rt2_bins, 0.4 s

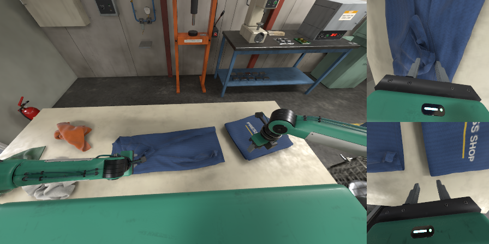R 380 -364 953, 0 0 -100, 29 -96 0, 45. L 395 251 838, 47 -1 -88, -88 0 -47, 41. Base. Head -3 52. Camera 129 -4 1498, 62 -3 -78, -5 -100 0

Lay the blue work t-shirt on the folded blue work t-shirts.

0 128 128 128 128 128 128 150 119 128 141 128 135 128 161 128 128 128 128 128
